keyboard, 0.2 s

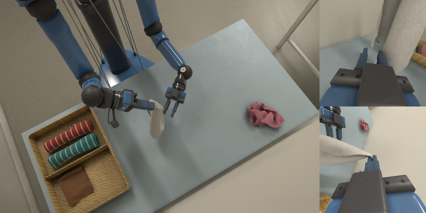R -74 894 296, 88 47 -2, 47 -88 -1, 2. L -7 1151 343, -38 13 -91, -92 3 39, 31. Base. Camera 1318, -4 95 31, 100 4 0

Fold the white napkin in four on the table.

R> x2 L> a9 f4 s13 i1 q3 l2 x2
